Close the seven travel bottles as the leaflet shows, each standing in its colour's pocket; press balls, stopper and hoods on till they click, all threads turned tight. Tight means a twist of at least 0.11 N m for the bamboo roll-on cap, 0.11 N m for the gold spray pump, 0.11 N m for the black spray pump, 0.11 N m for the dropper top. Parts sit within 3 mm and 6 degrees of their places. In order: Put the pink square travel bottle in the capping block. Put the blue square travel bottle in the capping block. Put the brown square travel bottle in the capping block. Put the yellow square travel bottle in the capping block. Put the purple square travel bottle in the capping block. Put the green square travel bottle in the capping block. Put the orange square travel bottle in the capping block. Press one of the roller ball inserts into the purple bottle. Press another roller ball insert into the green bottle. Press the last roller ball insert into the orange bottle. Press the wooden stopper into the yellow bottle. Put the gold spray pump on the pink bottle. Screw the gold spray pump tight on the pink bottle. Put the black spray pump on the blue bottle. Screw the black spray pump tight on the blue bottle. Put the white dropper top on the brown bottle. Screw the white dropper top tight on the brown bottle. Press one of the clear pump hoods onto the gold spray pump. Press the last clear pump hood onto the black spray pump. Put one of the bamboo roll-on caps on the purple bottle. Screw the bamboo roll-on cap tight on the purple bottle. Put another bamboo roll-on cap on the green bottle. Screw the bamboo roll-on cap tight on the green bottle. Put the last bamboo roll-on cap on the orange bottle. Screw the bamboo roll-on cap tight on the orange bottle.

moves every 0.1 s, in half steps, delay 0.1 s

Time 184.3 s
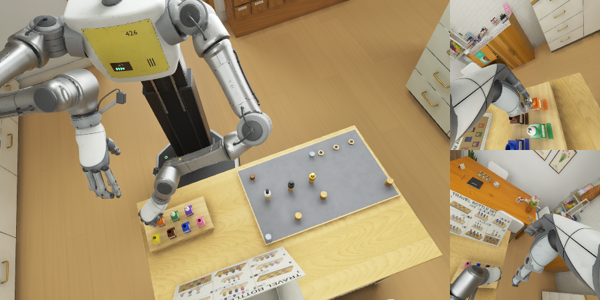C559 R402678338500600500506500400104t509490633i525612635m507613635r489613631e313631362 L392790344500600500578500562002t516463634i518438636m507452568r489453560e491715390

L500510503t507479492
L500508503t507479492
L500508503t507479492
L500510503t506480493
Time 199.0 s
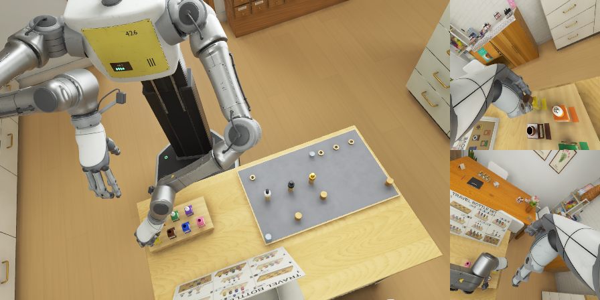C559 R402678338500600500506500400104t509490633i525612635m507613635r489613631e313631362 L390792327500600500576500565014t516466634i526435635m507437635r489454560e482710382

hold
L500492503t500500499i500499500m500499500
L500490503t500501500i500499500m500499500e497488491
L499486501t499505500i500494500m500494500
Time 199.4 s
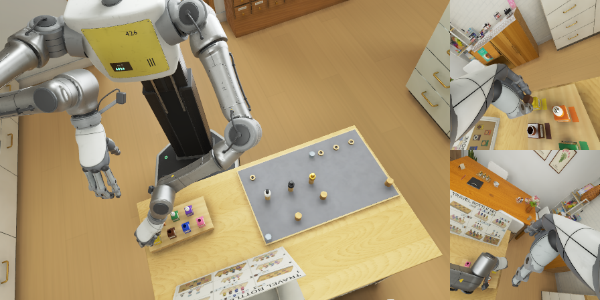C559 R402678338500600500506500400104t509490633i525612635m507613635r489613631e313631362 L390791327500600500576500565017t516468634i526433636m507435636r489454560e482710382

L499486501m500492499r500502505
L500488503t500502500m500494500r500501506
L500488503t500499500r500501506
L500488503t501495500i500505500m500505500r500501507
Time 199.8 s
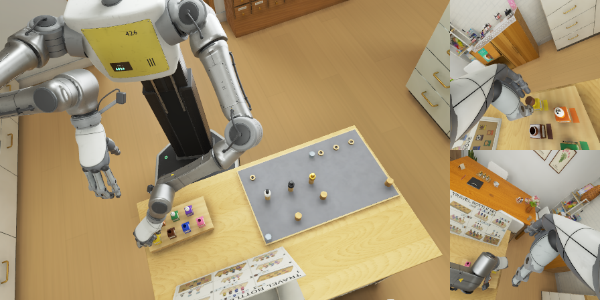C559 R402678338500600500506500400104t509490633i525612635m507613635r489613631e313631362 L390789327500600500576500565028t515472634i526428636m507428635r489455564e483708381

L500490503t501495500
L500492503t501496500i499506500m500505500
Lt501496500i499506500m500505500
Li500506500m500505500
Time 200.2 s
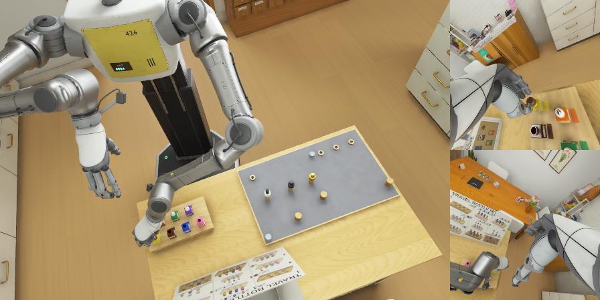C559 R402678338500600500506500400104t509490633i525612635m507613635r489613631e313631362 L390787327500600500576500565018t516467634i526433636m507433635r489456571e484707381

Lt500497501i500506500m500505500
L500500503t501497501i500506500m500505500
L500502503t501495500i500506500m500505500
L499504501t501494500m500505500
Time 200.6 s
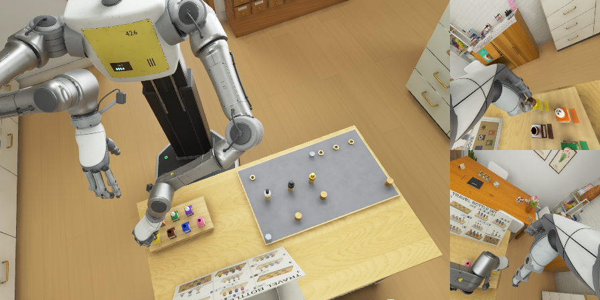C559 R402678338500600500506500400104t509490633i525612635m507613635r489613631e313631362 L390787327500600500576500565007t516463635i526440636m507439635r489456571e484707381

L499506501t501494500i500503499m500504500
L500510503t501495500
L501512504t500496498i500502499m500502499
L501516504t501492497i499505499m500503499r500500498
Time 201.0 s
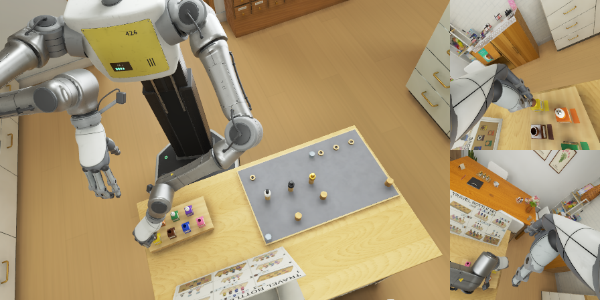C559 R402678338500600500506500400104t509490633i525612635m507613635r489613631e313631362 L390788326500600500576500565000t517458635i526445635m507445635r489456571e483707381

L501520504t501492497r500500497
L501524504t501492497r500500497
L501526504t501492497r500500498
L501498501
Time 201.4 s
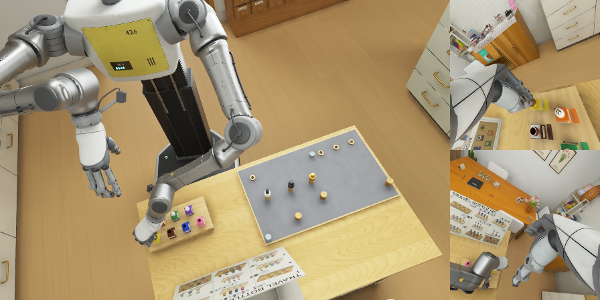C559 R402678338500600500506500400104t509490633i525612635m507613635r489613631e313631362 L390788326500600500576501565000t517458634i526446636m507447634r489456569e483708381

hold
Lt501493498r500499499
Lt500493498
L500500506t500493498
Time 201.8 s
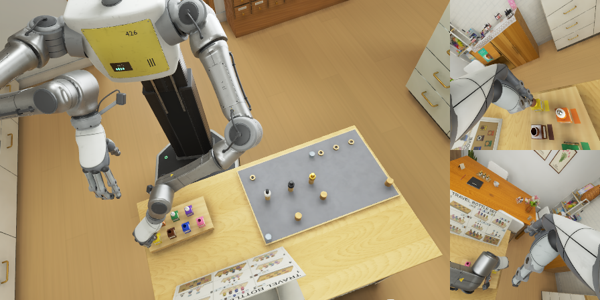C559 R402678337500600500505500400104t509490633i525612635m507613635r489613631e313631362 L390788326500600501576500565000t517457634i526447636m507447634r489456567e483707381

Lt500493498
L500498503t500496498i499502499m500499499
L500490503t499504500i501492501m500490501r500501502
L500484500t498514501i501484501m501485501r500501504
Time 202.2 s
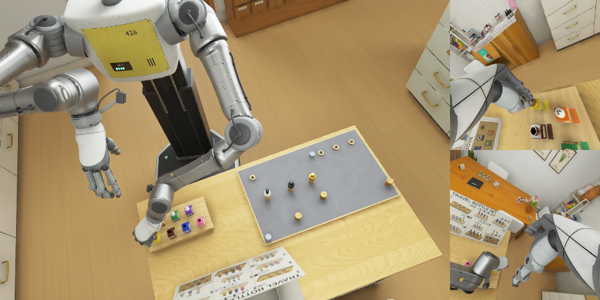C559 R402678338500600500506500400104t509490633i525612635m507613635r489613631e313631362 L390788326500600500576500565000t517456634i526446636m507447634r489455567e483708381

L500480500t497517501i501479501m500481501r500501504
L507478504500498500500t500500501i499499499m499500500
L521470511t501496500i499503499m499503500
L541470517500496500500t500499499i499501499m500501500
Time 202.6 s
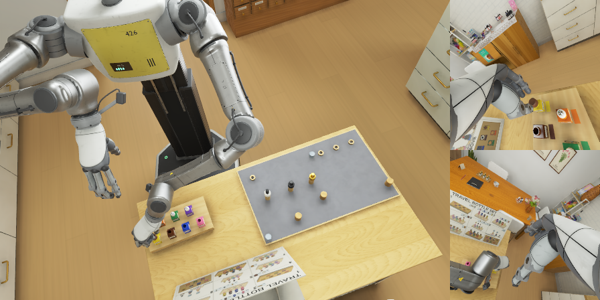C559 R402678338500600500506500400104t509490633i525612635m507613635r489613631e313631362 L390785326500600500576500565023t515469635i527430636m507430635r489457571e484706381

L562476525500492500500t499506499i500493500m500493500
L581486534500490500500t498510500i500490500m500490500
L598494540500488500500t499507500e583490548
L608500541500486500500
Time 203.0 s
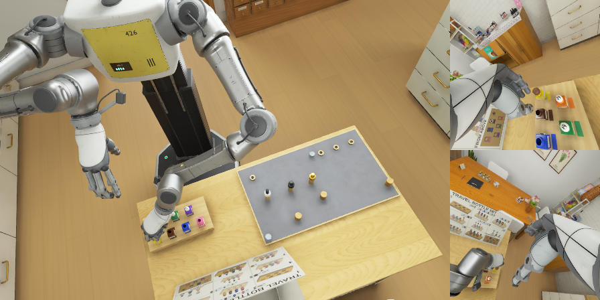C559 R402678338500600500506500400104t509490633i525612635m507613635r489613631e313631362 L402780331500600500572500569027t515471634i526427636m507427635r489457571e497704386

L610502544501486499500
L610504544501488499500
L609504543501488499500
L609504543501486501500
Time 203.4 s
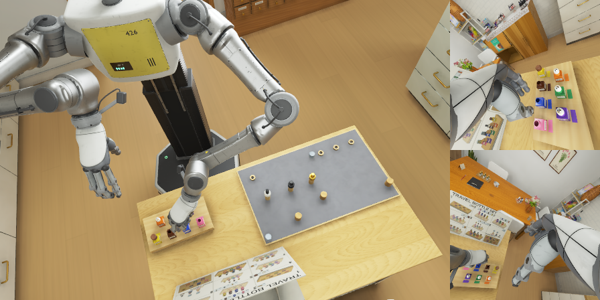C559 R402678338500600500506500400104t509490633i525612635m507613635r489613631e313631362 L425780339500600499565500576034t514474634i526424636m507424635r489457571e515702399

L609504543500486500500e566474570
L609504543501486499500
L608504541501486499500
L608502541500486500500
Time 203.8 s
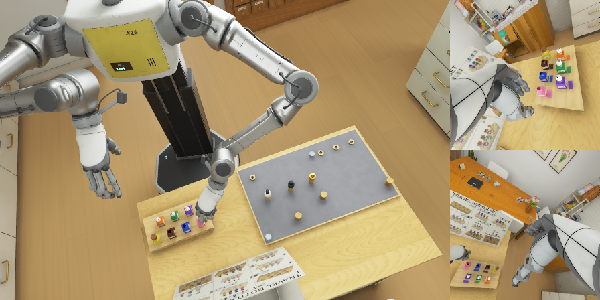C559 R402678338500600500506500400104t509490633i525612635m507613635r489613631e313631362 L448781347500600500558500582034t514474634i526424636m507424635r489457571e529697415

L608502541500486500500
L609502543501486499500
L608504544501486499500
L608502544500486500500
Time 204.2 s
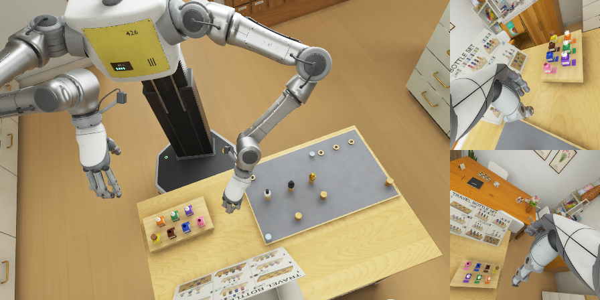C559 R402678338500600500506500400104t509490633i525612635m507613635r489613631e313631362 L470781356500600500549500587034t514474634i526424636m507424635r489457571e540690432

L608502541500488500500
L608502541500486500500
L608502541500486500500
L609504543500486500500
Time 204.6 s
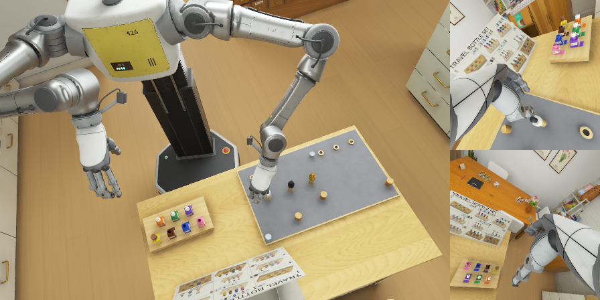C559 R402678338500600500506500400104t509490633i525612635m507613635r489613631e313631362 L493782364499600500541500591034t514474634i526424636m507424635r489457571e545683447

L608502541500486500500
L606502543500486500500
L606502543499486499500
L608506544500486497500
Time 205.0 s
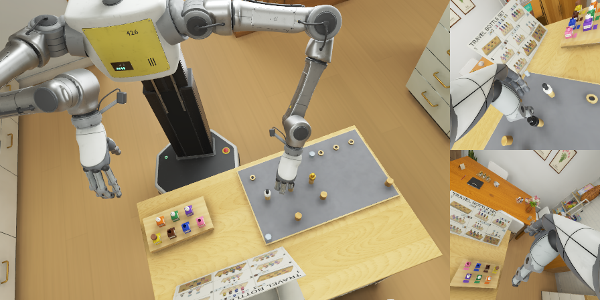C559 R402678338500600500506500400104t509490633i525612635m507613635r489613631e313631362 L516783372499600500531500595034t514474634i526424636m507424635r489457571e547677459

L606512543501486499500
L594524538500488500500
L571540529499490499500
L542550518
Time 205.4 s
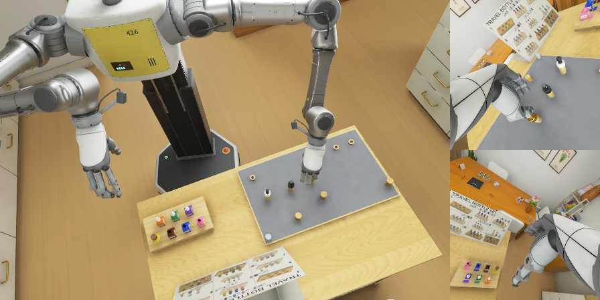C559 R402678338500600500506500400104t509490633i525612635m507613635r489613631e313631362 L538785380499600500522500598034t514474634i526424636m507424635r489457571e548676468

L517552509
L501542504
L497528503
L496512501
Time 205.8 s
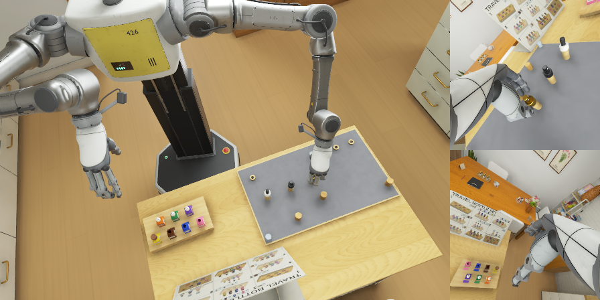C559 R402678338500600500506500400104t509490633i525612635m507613635r489613631e313631362 L544796383499600500520500598034t514474634i526424636m507424635r489457571e546685469

hold
hold
L499498501
hold
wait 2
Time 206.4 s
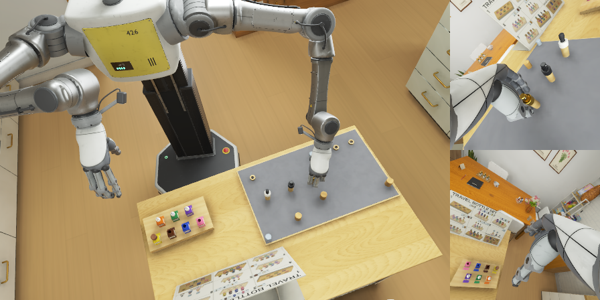C559 R402678338500600500506500400104t509490633i525612635m507613635r489613631e313631362 L544798383500600500520500598034t514474634i526424636m507424635r489457571e545687469

hold
hold
L496496501
hold
L497496503
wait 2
L497500503t500498500i500502500m500502500
L497502503t501495500i500506500m500505500
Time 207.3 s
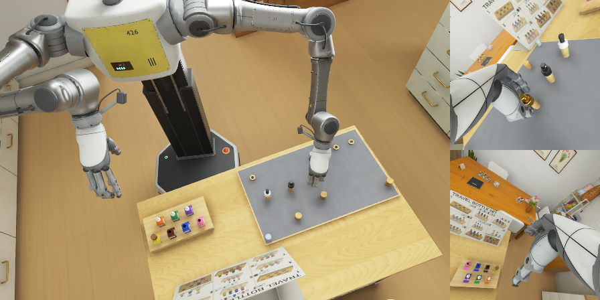C559 R402678338500600500506500400104t509490633i525612635m507613635r489613631e313631362 L543798383500600500520500598034t514474634i526424636m507424635r489457571e545687469

Lt501495500
Lt501496500i500506500m500505500
Lt501496500i500506500m500505500
Li500506500m500505500
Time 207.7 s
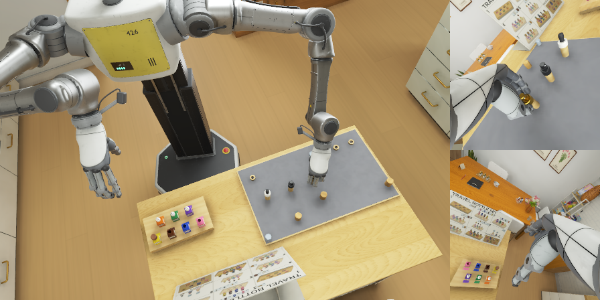C559 R402678338500600500506500400104t509490633i525612635m507613635r489613631e313631362 L543798383500600500520500598023t515469634i526430636m507429635r489457571e545687469

Lt500501500i500501500m500505500
Lt500499500i499503499m500501500
Lt501491498i499505499m500502499r500500499
Lt502485496i499507498m500504498r500500497
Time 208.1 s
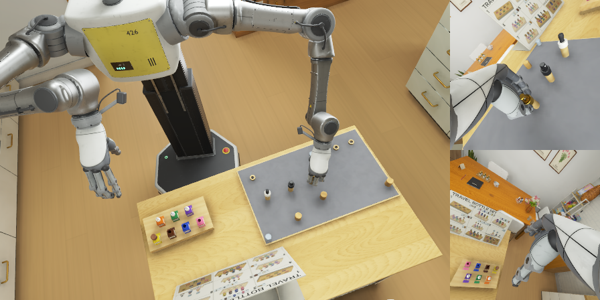C559 R402678338500600500506500400104t509490633i525612635m507613635r489613631e313631362 L543798383500600500520500598020t515470634i526433636m507434636r489457571e545687469

L499492501t501488497i499506498m500503498
L499482501t501488497i499507498m500504498r500500497
L497466503t501488497r500500497
L498450504t501488497r500500497
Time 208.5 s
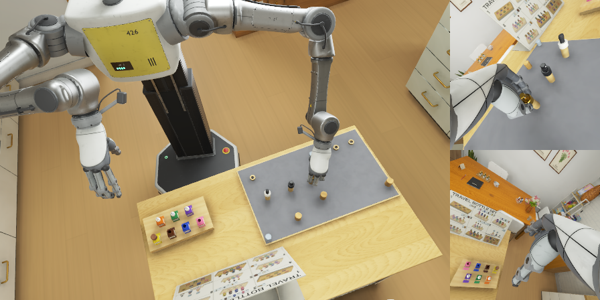C559 R402678338500600500506500400104t509490633i525612635m507613635r489613631e313631362 L543797383500600500520500598018t516467634i526433636m507434635r489457568e545686469

L497434503t501489497r500500497
L499418501t501488496i498508497r500499497
L499402496t501488496r500499497
L499394487t501486496i498509497m500505498r500499497
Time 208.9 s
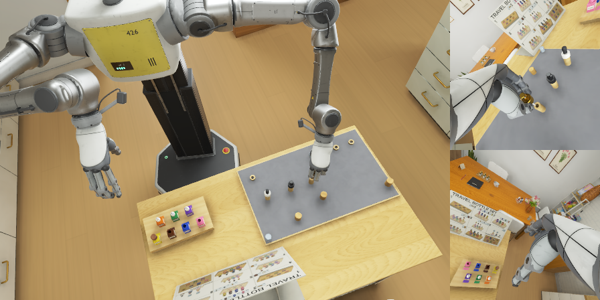C559 R402678338500600500506500400104t509490633i525612635m507613635r489613631e313631362 L543784383500600500520500598017t516467634i526433636m507434635r489456564e547675471

L501410466501498501500t501484496m500506498r500499498
L502432446t501484495i499510497r500499499
L502450432t501484495r500498499
L498466431500498500500t500489497i499508498m499504498
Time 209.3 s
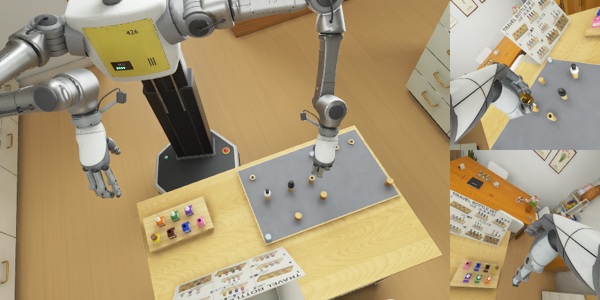C559 R402678338500600500505500400104t509490633i525612635m507613635r489613631e313631362 L544767376500600500519500598017t516467634i526433636m507434635r489455561e548658464

L492478430500496500500t500490497
L484484427500494500500t501488497m500505498
L474488414499494499500t501487496i498509497
L462490404499492499500t501484496i497510497m500506498
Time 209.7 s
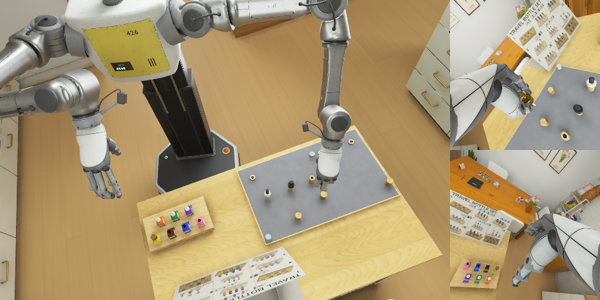C559 R402678338500600500506500400104t509490633i525612635m507613635r489613631e313631362 L543762361499600501516499599017t516467634i527433636m506434635r489453560e547654450

L449490399499490499500t501484495
L437490400499488499500t501484495e473498399
L426490407499486499500t501484495e466494394
L420490416499484499500t501484495e461488397
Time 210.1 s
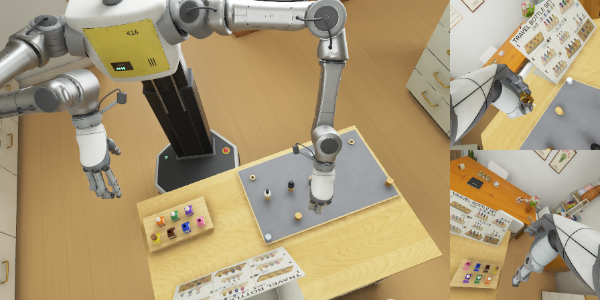C559 R402678338500600500505500400104t509490633i525612635m507613635r489613631e313631362 L534761340499600500509500600017t516467634i526433636m507434635r489453560e544654432

L412490427500484500500t501484495e460494408
L403490435500482500500t501484495e456494412
L396492444500480500500t501484495e453502415
L394492452499478499500t501484495e453500424
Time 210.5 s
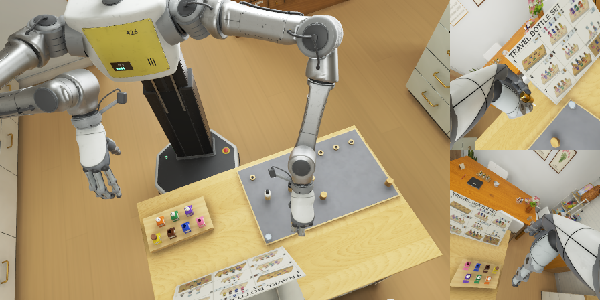C559 R402678338500600500505500400104t509490633i525612635m507613635r489613631e313631362 L516760324499600500497500600017t516467634i526433636m507434635r489453560e536651413

L391494463500478497500t501484495
L386494473500476497500t501484495
L382492482500474500500t500484495e441504429
L381492494500472500500t500484495e437506430
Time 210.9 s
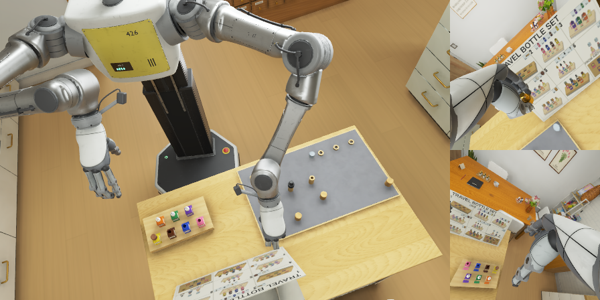C559 R402678338500600500505500400104t509490633i525612635m507613635r489613631e313631362 L494759315500600500481500598017t516467634i526433636m507434635r489453560e526651399

L381492505500472500500t500484495i499511496e434508433
L382492515500470500500t500484495e430512434
L383494528501466499500t500484495e431514438
L386496539501464499500t500484495e424516440
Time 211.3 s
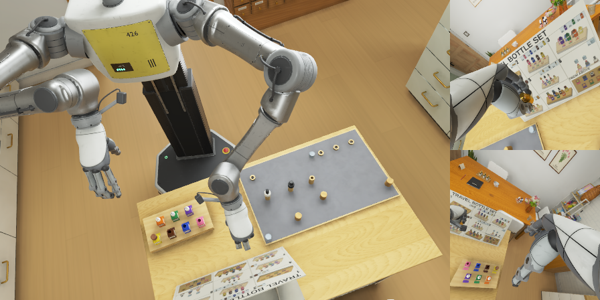C559 R402678338500600500505500400104t509490633i525612635m507613635r489613631e313631363 L471757315499600500461500592016t516467634i527434636m507434635r489453560e514652386

L391496550501464499500t500484495e424516445
L399498559500462500500t500484495e424518451
L407500568500460500500t500484495
L417512575501460499500t500484495
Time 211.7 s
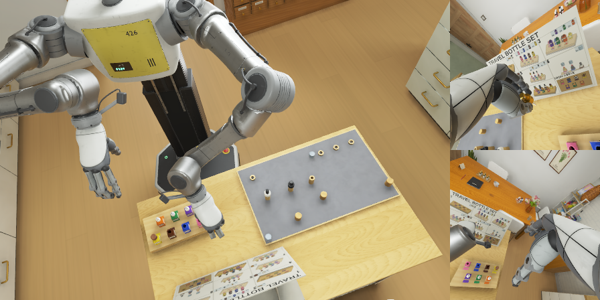C559 R402678338500600500506500400104t509490633i525612635m507613635r489613631e313631362 L449757324499600499438500579016t516467634i527434636m507434635r489453560e500655375

L430534577501462499500t500484495
L446556571503468500500t500484495e436566475
L466572548503478500500t500484495e450564484
L484576526t500484495e472566496
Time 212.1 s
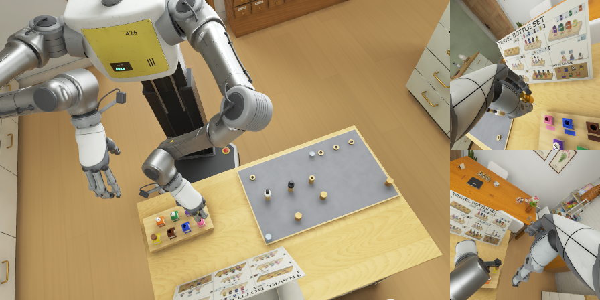C559 R402678338500600500505500400104t509490633i525612635m507613635r489613631e313630362 L434763339500600499420500560016t516467634i527434636m507434635r489453560e486664369

L494568511500496500500t500484495e489568505
L500550506500498500500t500484495e497554508
L500532503t500484495e503540509
L500518503t500484495e504530507
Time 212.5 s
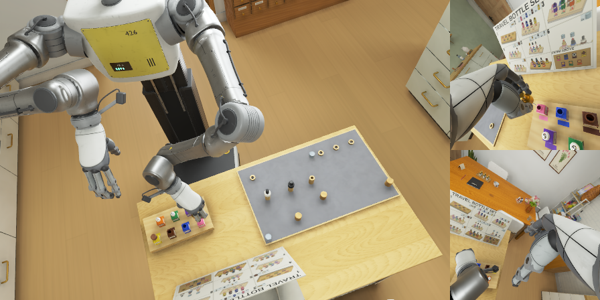C559 R402678338500600500506500400104t509490633i525612635m507613635r489613631e313630362 L432777342500600500417500555016t516467634i527434636m507434635r489453560e482677369

Lt500484495
Lt500484495
Lt500484495
Lt500484495
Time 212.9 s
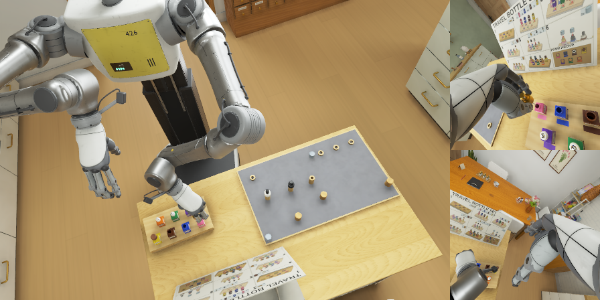C559 R402678338500600500506500400104t509490633i525612635m507613635r489613631e313631362 L432779342500600500417500555016t516467634i527434636m507434635r489453560e483681370

Lt500484495
Lt500484495
Lt500484495
Lt500484495i497510497
L501500501t500484495
Lt500484495
Lt500484495
Lt500484495
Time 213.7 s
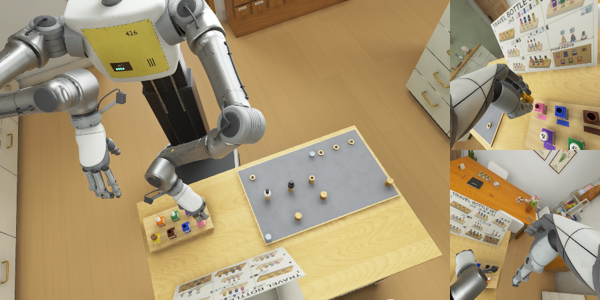C559 R402678338500600500506500400104t509490633i525612635m507613635r489613631e313631362 L432779342500600500417500555017t516467634i526433636m507434635r489453560e483681370

Lt500484495
Lt500484495
L501500501t500484495
L501502501t500484495
L501506501t500484495
L500508503t500484495
L500510503t500484495
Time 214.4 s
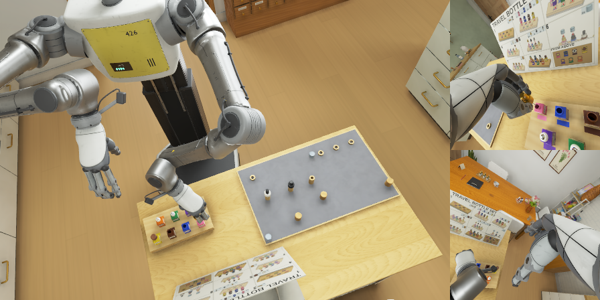C559 R402678338500600500506500400104t509490633i525612635m507613635r489613631e313631362 L433781341500600500417500555017t516467634i526433636m507434635r489453560e483681370

L500510503t500484495
L499510501t500484495
L497508503t500484495
L497508503t499484495
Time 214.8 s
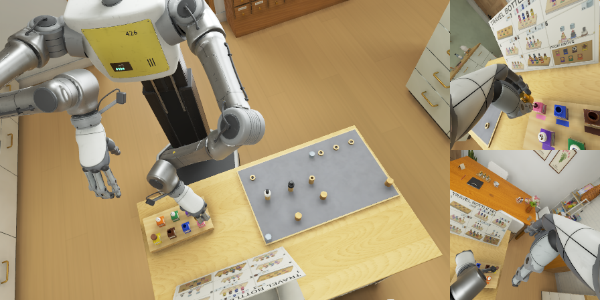C559 R402678338500600500506500400104t509490633i525612635m507613635r489613631e313631362 L433783341500600500417500555017t516467634i526433636m507434635r489453560e483683371

L500508503t499484495e504518507
L500508503t499484495e507526510
L500510503t499484495e507526510
L500510503t499484495e501520507
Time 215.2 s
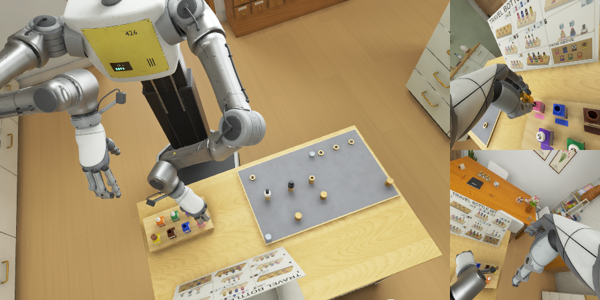C559 R402678338500600500506500400104t509490633i525612635m507613635r489613631e313631362 L433785342500600500417500555017t516467634i526433636m507434635r489453560e483686372

L500510503t499485495
L500508503t499485495
L500510503t499484495
L499510501t499484496m500505498
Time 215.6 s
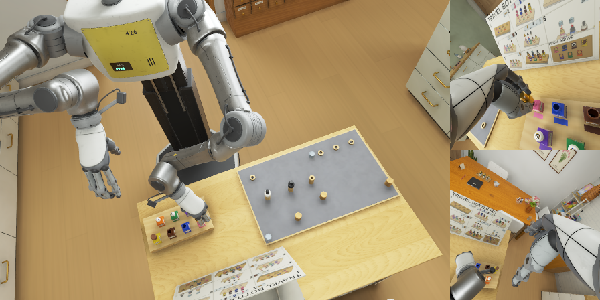C559 R402678338500600500506500400104t509490633i525612635m507613635r489613631e313630362 L433787342500600500417500555017t516467634i526433636m507434635r489453560e483690373

L500510503t499484496
L500508503t499484495
L500508503t499484495
L499508501t499484495
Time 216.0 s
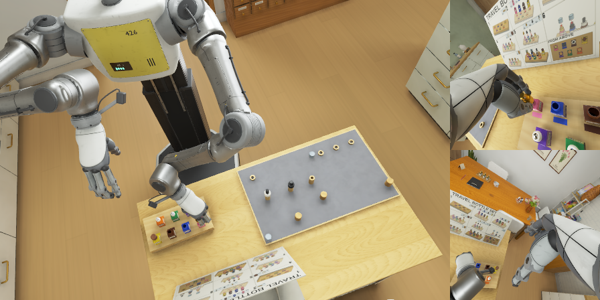C559 R402678338500600500506500400104t509490633i525612635m507613635r489613631e313631362 L433790342500600500417500555017t516467634i526433636m507434635r489453560e483691373

L499510501t499484495
L499510501t499484495
L500508503t499484495
L500506503t499484495
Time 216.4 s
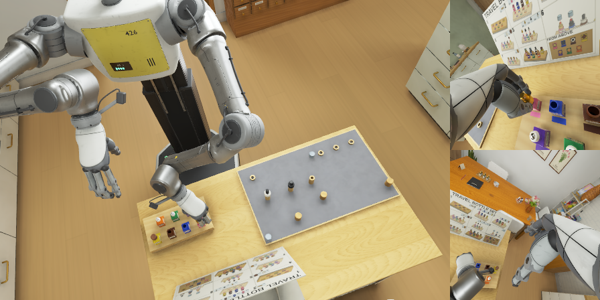C559 R402678338500600500506500400104t509490633i525612635m507613635r489613631e313630362 L432792342500600500417500555017t516467634i526433636m507434635r489453560e482693374

Lt499484495
Lt499484495
Lt499484495
Lt498484495
L500498503500522500500t498484495
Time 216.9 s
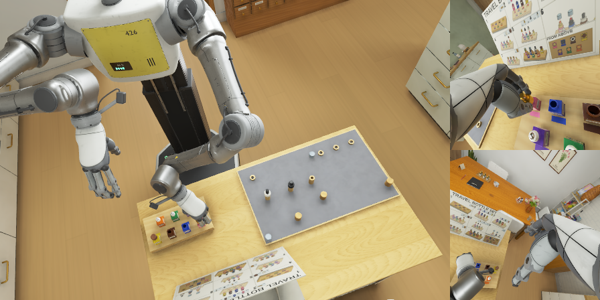C559 R402678338500600500506500400104t509490633i525612635m507613635r489613631e313630362 L432793342500600500417500555017t516467634i526433636m507434635r489453560e482694374

L500498503500552500500t498484495e520474498
L501500501500582500500t498484495e544476508
L501500501500604500500t498484495
L500500503499616501500t498484495
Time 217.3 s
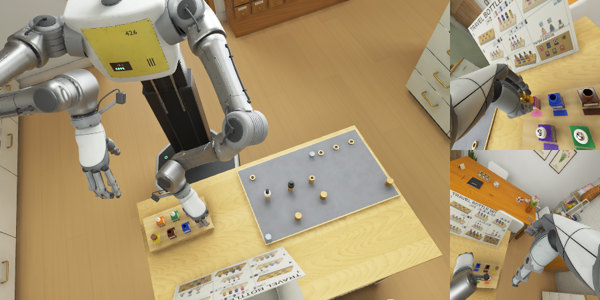C559 R402678338500600500506500400104t509490633i525612635m507613635r489613631e313631362 L432793342500600500438500579017t516467634i526433636m507434635r489453560e486690374

L501498501500618503500t498484495e565452519
L501498501501618501500t498484495
L499498501501618501500t498484495e549464520
L500498503500618503500t498484495
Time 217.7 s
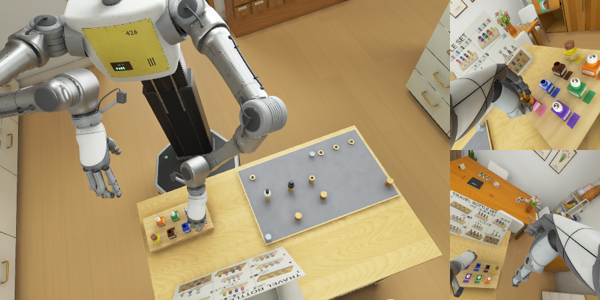C559 R402678338500600500506500400104t509490633i525612635m507613635r489613631e313631362 L432793341500600500516500599017t516467634i526433636m507434635r489453560e499681378

L500498503500618503500t498484495
L503500503501620501500t498484495
L506500503503620500500t498484495
L507500504503618500500t498484495
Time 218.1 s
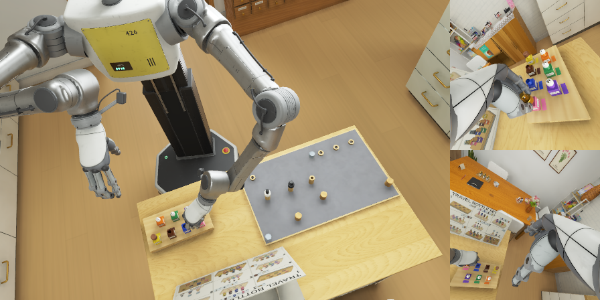C559 R402678338500600500505500400104t509490633i525612635m507613635r489613631e313631362 L431793342500600499584500554017t516467634i526433636m507434635r489453560e508682384

L503500503501616501500t498486495i499509497
L500500503501606501500t499494498i499504499m500502499
L499498501503588500500t500501500i499500500m500500501
L499498501501538499500i500499500m500499500
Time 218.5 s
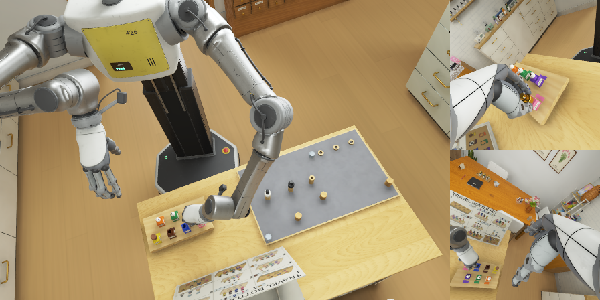C559 R402678338500600500505500400104t509490633i525612635m507613635r489613631e313630362 L432793342499600500597500477017t516467634i526433636m507434635r489453560e502692383

L500498503501476499500i500499500m500499500
L501498504501424499500t500501500i500499500
L503498503500398500500i500498500m500498500
L501498501497386500500t499504500i500496500m500496500
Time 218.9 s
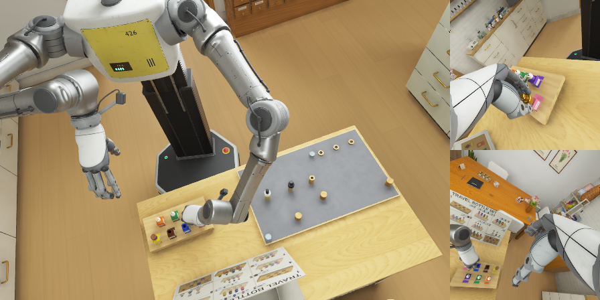C559 R402678338500600500506500400104t509490633i525612635m507613635r489613631e313630362 L432793342500600501598500483021t515469634i526431636m507432635r489453560e503691384

L496496501497382500500t500503500
L490494501499382501500t500501500
L493494501499384501500i500499500m500499500r500501503
L499494499497382500500r500503506e459484468
